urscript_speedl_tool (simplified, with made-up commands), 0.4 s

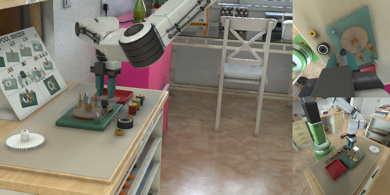R -125 441 1352, -1 100 -2, -89 0 47, 34. Base. Camera 554, 1 32 95, 100 -3 0

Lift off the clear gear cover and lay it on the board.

speedl(in_tool([-0.006, 0.010, 0.007, 0.00, -0.04, 0.01]), a=5)
rq_move(163)
set_base([0.000, 0.000, 0.000])
